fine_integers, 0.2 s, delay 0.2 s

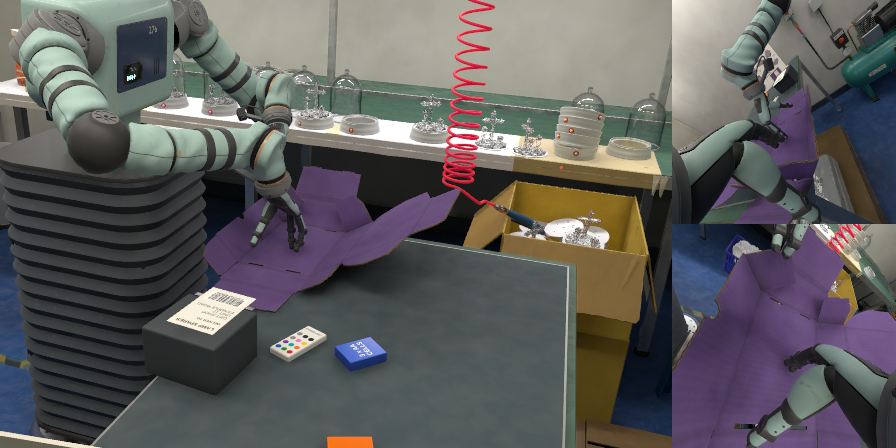R 445 -154 858, -16 -28 -95, 50 81 -32, 81, tips 13 -11 103, 18 89 104, 4 89 105. L 366 33 921, 7 -15 -99, -43 89 -17, 81, tips 13 10 103, 18 -88 105, 3 -89 106. Base. Camera 899 -1275 1416, -26 88 -39, 95 30 4
44519,-15386,85835,-8213,-29114,4822,8060,1271,-1069,10319,1765,8893,10429,395,8886,10521,36595,3262,92108,-7003,30148,-2514,8060,1285,1012,10332,1805,-8761,10477,330,-8923,10560,0,0,0

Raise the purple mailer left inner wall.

44326,-15455,85274,-8121,-28980,5070,8060,1288,-1087,10320,1756,8846,10369,375,10003,10415,36278,-1705,89235,-10885,28992,-1855,8060,1283,1018,10377,1803,-8869,10465,337,-8887,10551,13,-16,2
